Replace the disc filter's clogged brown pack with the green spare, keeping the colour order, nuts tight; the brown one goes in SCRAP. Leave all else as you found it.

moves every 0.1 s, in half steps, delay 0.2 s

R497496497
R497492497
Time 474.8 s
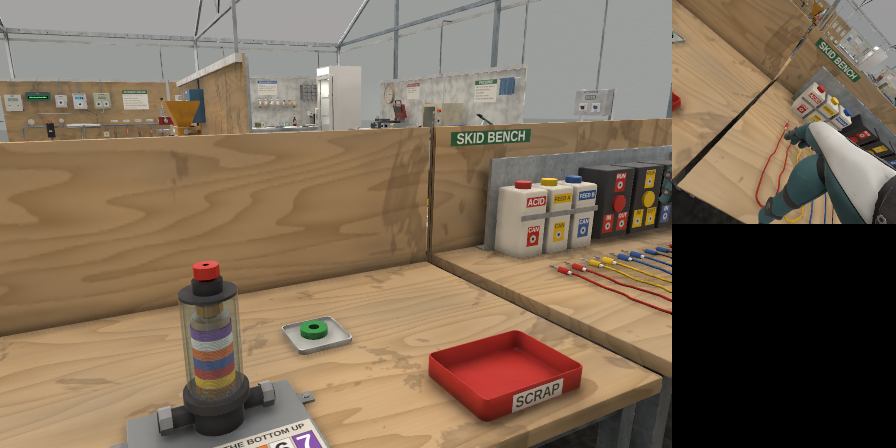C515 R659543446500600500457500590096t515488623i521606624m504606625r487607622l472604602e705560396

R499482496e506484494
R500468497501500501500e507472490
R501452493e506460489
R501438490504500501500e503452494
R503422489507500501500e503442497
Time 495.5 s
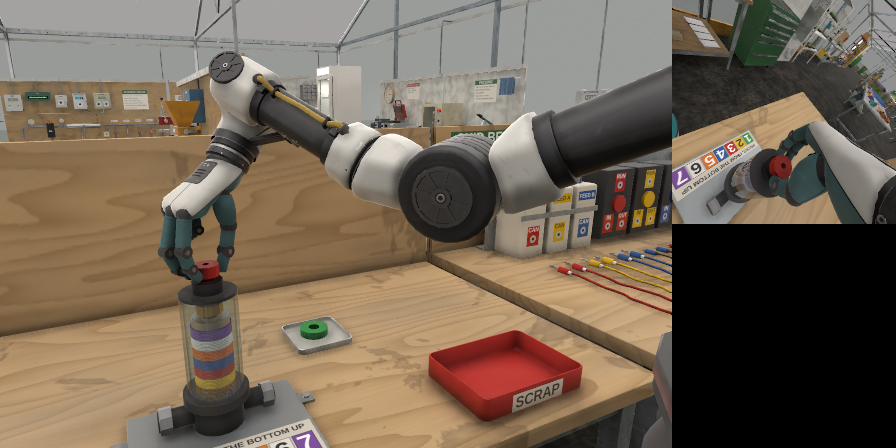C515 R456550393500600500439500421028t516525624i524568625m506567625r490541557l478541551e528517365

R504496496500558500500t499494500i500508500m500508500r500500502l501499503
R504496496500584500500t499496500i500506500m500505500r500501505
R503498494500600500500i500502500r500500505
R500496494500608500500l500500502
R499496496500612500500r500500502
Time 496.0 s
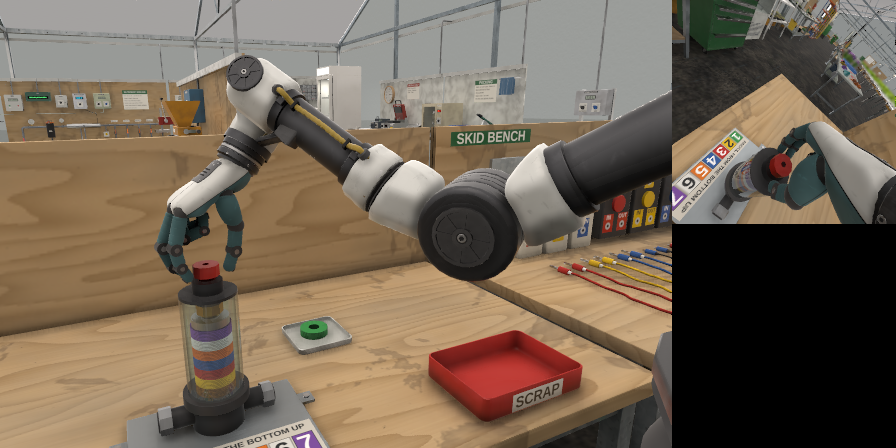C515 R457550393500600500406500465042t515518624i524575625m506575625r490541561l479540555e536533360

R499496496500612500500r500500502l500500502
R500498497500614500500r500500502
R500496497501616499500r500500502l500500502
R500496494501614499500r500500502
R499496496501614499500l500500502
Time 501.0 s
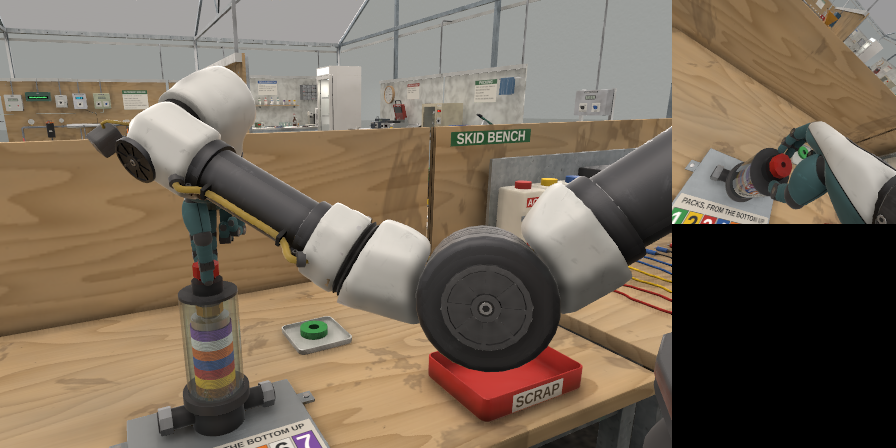C515 R457550393499600499493501600039t515520624i523574625m506574625r490540566l479539559e524532333

R500494497501572499500t500504500i500496500m500495500
R501494499500546500500t500504500i500496500
R503496497500510500500t500502499i501500500m500499499
R503496494500476500500t501511497i500496499m500494497r500500498l500500499
R503496494500442500500t502521494i499491498m499490496r500500497l500500497
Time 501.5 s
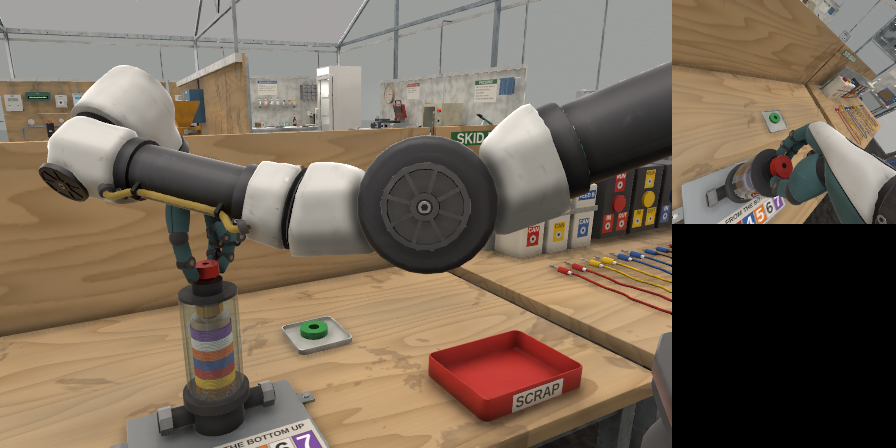C515 R456550393500600500544500590028t515525624i524568625m507569626r490540566l479539559e517518336

R503496497500416500500t502525492i498488497m499487496
R503496497500400500500m499487495r500500497l501500497
R504496499500390500500t500524492i499487496m500486495r500500497
R504496499501386501500t499522493i499488497m500487496l501501498
R503496500501386501500t499520493i499490497m500488496r500500497l500500498
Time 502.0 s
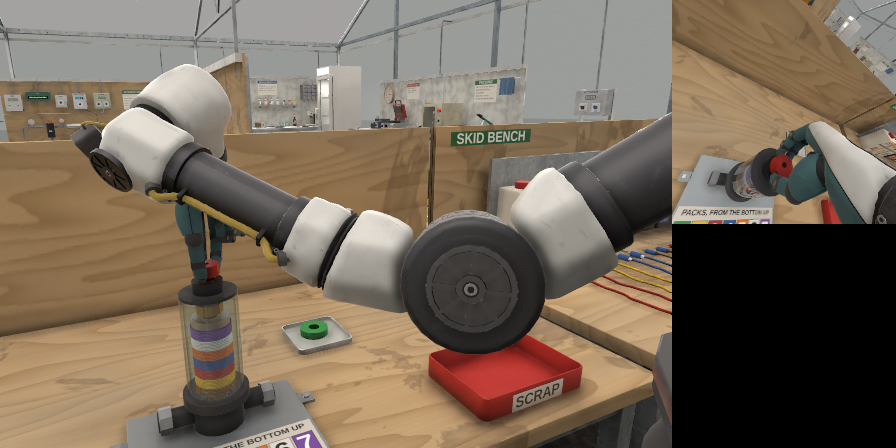C515 R457550392500600499471501596024t517528624i524567625m506567625r490540561l479539556e527535333

R503496500500386500500t498518495i498491498m500490497l500500498
R503496500500384500500t498515496i499493498m500492497r500501497l500500498
R501496499500384500500t497513497i499494499m500493498l500501498
R501496499499386501500t497511497i499495499
R501496501499386501500t497510497i499496499m500494498r499501499l500501499
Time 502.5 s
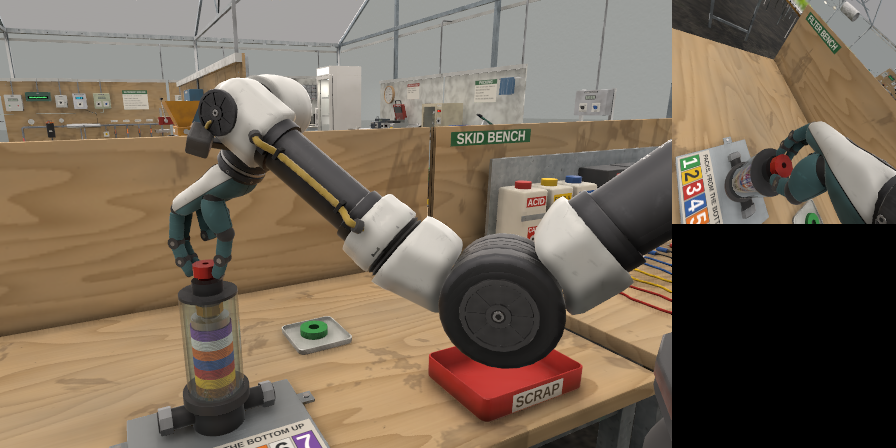C515 R457550393501600501403500524025t516527624i524567625m506567625r490541558l479540552e536540347

R501496501497388500500t498509498m500495498l500501499
R500496500499394499500t498508498i500497499r500501499
R500496500499404501500t498507498m500496499
R500496500499428501500t499503500i500499500m500499500
R501496499497454500500t500499500i500501500m500501500r500499501l500499501
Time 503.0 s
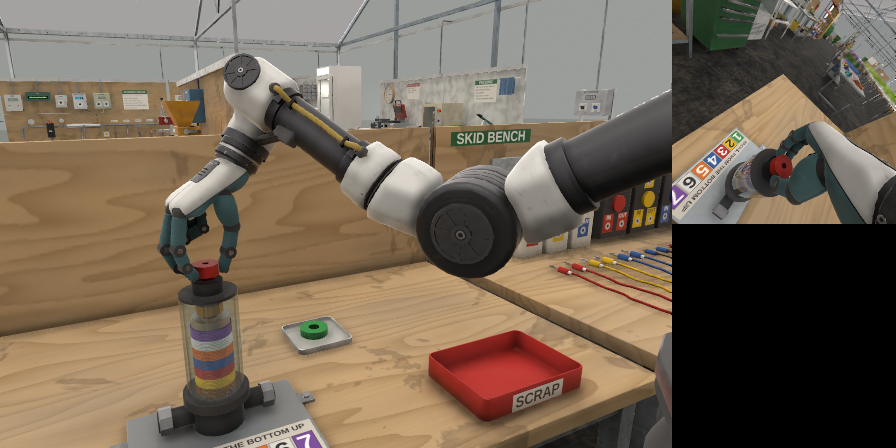C515 R457550393501600501420501440026t516526624i524567625m506567625r490542556l478542551e534528362

R501496499499490499500t499497500i499503500m500503500
R501496499500524500500t499495500i499505500m500505500
R503496497500558500500t499493500i500507500m500507500r500500503l501499502
R504496496500584500500t499495500m500505500r500499504l501499505
R503496494500600500500i500502500m500502500
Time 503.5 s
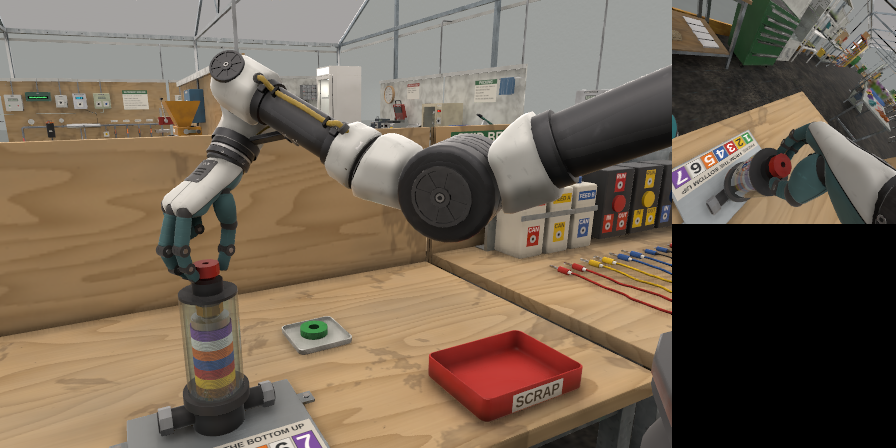C515 R457550393500600500424500435037t516521624i523573625m506573625r490541558l478540552e532524364

R501496493500608500500r500500505l500499503
R500496494500612500500l500499502
R499496496500614500500r500501503l500500502
R499496496500612500500r500500502
R499496496501612499500l500500502
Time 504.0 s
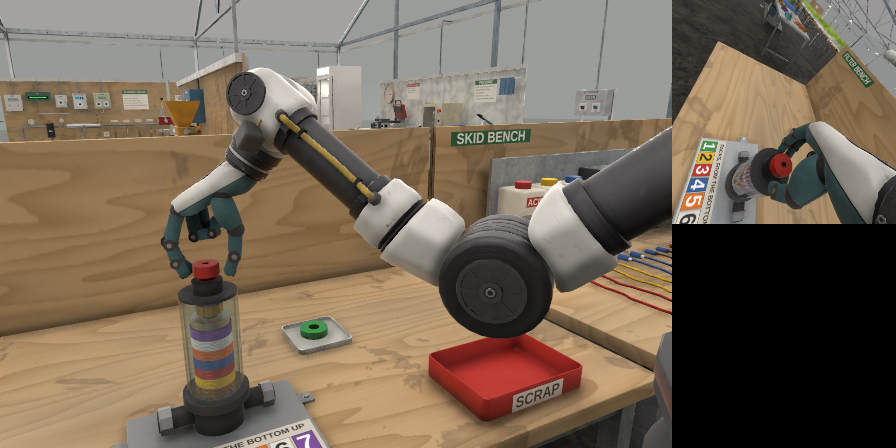C515 R457550393500600500401500516042t515518624i523575625m506575625r490540564l479539558e537539352

R499496496501614499500
R499496496501614499500
R499496496501612499500
R499496496500612497500t500505500i500496500m500495500
R497496497500606497500
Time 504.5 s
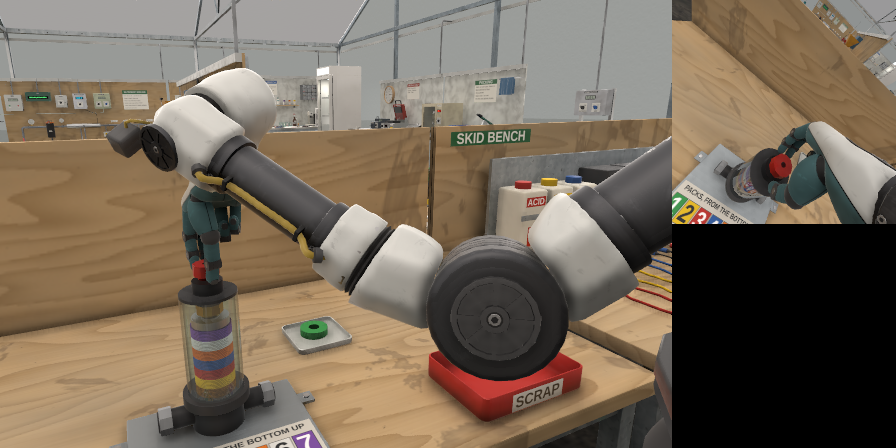C515 R457550392499600499472500596042t515518624i523575625m506575625r491540566l478539560e527535333

R499496499501594499500t500505500i500495500m500495500
R501494499501574499500t500504500i500496500m500495500
R503494497500550500500t500504500i500496500m500499500
R501494496500524500500t500501500i500499500m500498499
R501496496500508500500t501510498i500496499m500494498r500500498l501501498
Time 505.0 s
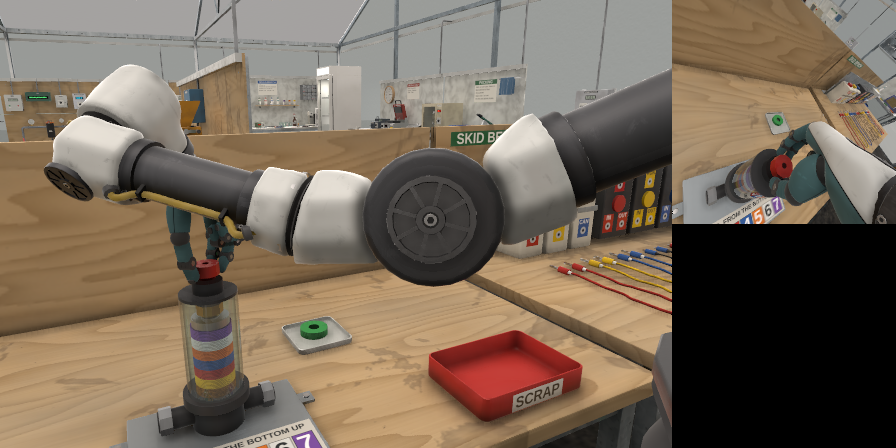C515 R456550393500600500542500591030t515524624i523569625m506569626r491540566l478539560e518520336

Rt502514496i499494498m500493497r500500497
Rt502515496i499493498m500493498l501500497
R500496497500496500500t502515496i499493498r500500497l500500497
R500494497500484500500t502516495i499491498m499491497r500500497
R500494497500468500500t502517495l500500498
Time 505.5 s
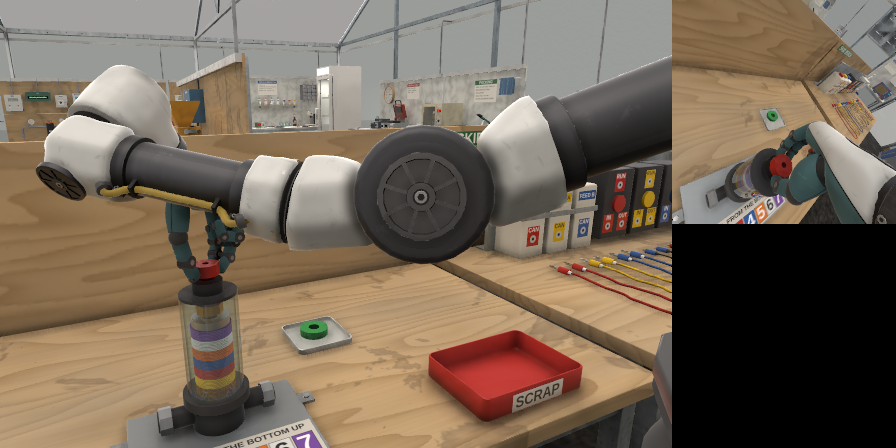C515 R456550392500600500548500588026t515527624i524568625m506568625r491540563l479539557e516516337

R503496497501440501500t502518495i499490498m500491497r499500497l501501498
R503496497501418501500m500491497l501501498
R503496497500400500500t502520494i499489497m500490497r500501497l500501498
R501496499500390500500t501519494m500491497r500501498l500500498
R503496497500388500500t501517495i499490497m500492497l500501498
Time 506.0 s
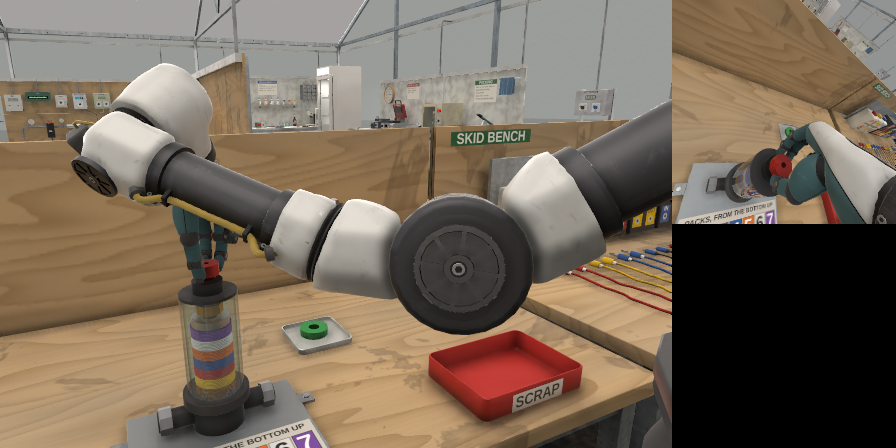C515 R457550392500600500501500600025t515527624i524567625m506567625r490540559l479540554e522528333

R503496497500386500500t501516496i499492498r500501499
R501496499500388500500t501515496m500493498l500501499
R501496499501388501500t501514496m500494498r500501499
R503496497501386501500t500514496i499493498r499501499
R503496497500386500500t500513496r499501499
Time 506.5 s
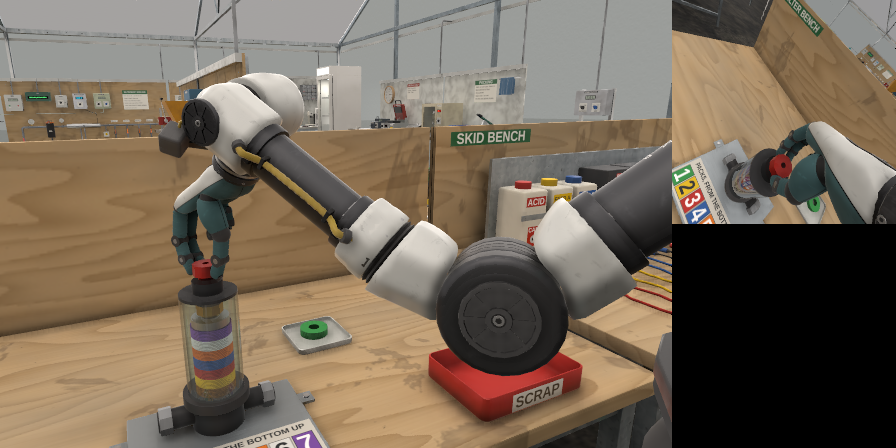C515 R457550393500600500410500544025t516526624i524567625m506566625r490542556l478542551e535541343

R501496499499386499500t500513497
R501496499499388499500r500501500
R501496499499392499500t500516496i499492498m500493498
R501496499500404500500t500512497i499494498m500495498
R503496497499428501500t500504499i500498499m500498499
